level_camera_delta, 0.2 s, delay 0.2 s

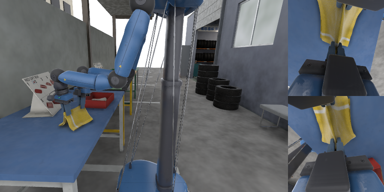R -398 335 944, -7 99 -13, -93 -2 37, 9. L -439 339 840, 4 99 14, 93 1 -37, 11. Base. Camera 1232, 1 26 97, 100 -3 0

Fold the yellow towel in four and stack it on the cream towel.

R493459507502493504495 L498460503501494503495 B500500500
